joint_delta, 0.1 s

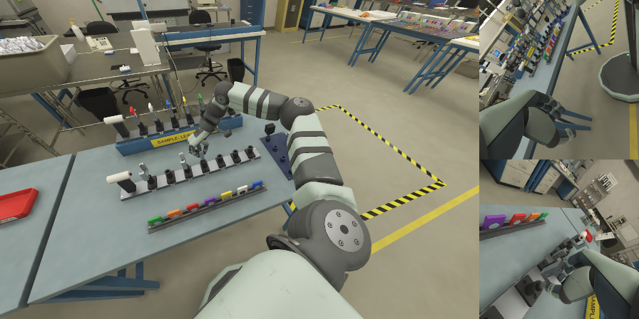R joints 101 48 82 78 62 -33 -126, 540 -215 117, 0 1 -100, 22 97 1, 12, tips 13 26 104, 17 51 105, 3 51 104, -11 50 102. L joints 157 27 -90 115 -65 -47 -100, 197 482 159, -8 9 -99, -61 79 12, 30, tips 13 -18 104, 17 -60 105, 3 -60 105, -11 -61 103. Torso joints 715. Base. Head -41 50. Camera 112 -50 603, 48 -42 -77, -66 -75 0

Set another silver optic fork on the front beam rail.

R485505498511482517505488t501509497i500493498m500499500r500499500 L500500500500500500500499t499500500i500500500m500500500r500500500 B500500500
